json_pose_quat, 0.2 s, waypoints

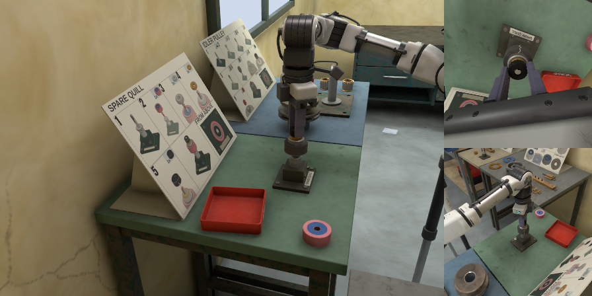R 684 149 144, 0 0 -100, -20 98 0, 30. Camera 820 976 545, 4 -88 -47, -100 -2 -6
{"arm": {"position": [0.684, 0.149, 0.144], "rotation": [0.002, -0.102, 0.995, 0.000], "gripper": 0.030}}

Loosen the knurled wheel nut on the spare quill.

{"arm": {"position": [0.683, 0.149, 0.143], "rotation": [0.000, -0.531, 0.847, -0.002], "gripper": 0.000}}
